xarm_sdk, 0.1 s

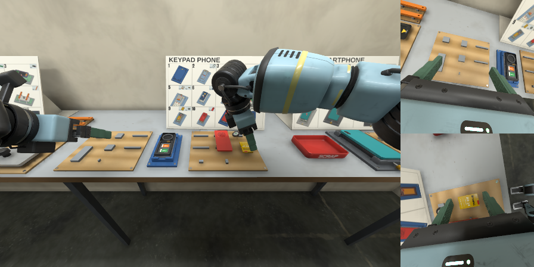R 612 -161 46, 0 -42 -91, -100 0 0, 69. L 548 306 110, 75 -2 -66, -3 -100 1, 110. Base. Head 0 35. Camera 263 0 315, 82 0 -58, 0 -100 0
right.set_servo_cartesian([611.9, -160.8, 46.2, -179.9, -25.1, -89.8])
right.set_gripper_position(529)
left.set_servo_cartesian([548.4, 306.1, 110.4, 179.4, -48.4, -1.1])
left.set_gripper_position(850)
base.move(0.0, 0.0, 0.0)
head.move(0.0, 35.2)

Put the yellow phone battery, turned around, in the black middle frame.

right.set_servo_cartesian([612.2, -161.1, 46.5, -179.8, -25.1, -89.9])
left.set_servo_cartesian([547.3, 311.9, 109.6, 179.7, -48.3, 0.2])
base.move(0.1, 0.2, 0.0)
head.move(-0.1, 35.3)
